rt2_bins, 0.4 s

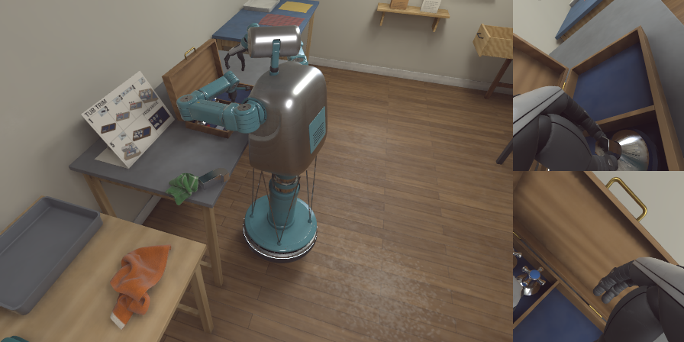R 459 -239 1044, 1 0 -100, 98 21 1, 70, tips 15 5 124, 24 90 125, 6 90 125. L 414 -132 890, 1 0 -100, -64 77 -1, 9, tips 14 -30 124, 16 -62 125, 7 -45 63. Base. Camera -454 1108 1824, 36 -62 -69, -86 -51 1

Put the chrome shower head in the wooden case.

0 128 128 128 128 128 128 68 128 128 128 128 128 128 128 128 128 128 128 127 128 128 128 233 126 144 133 126 113 132 128 128 128 128 128 128
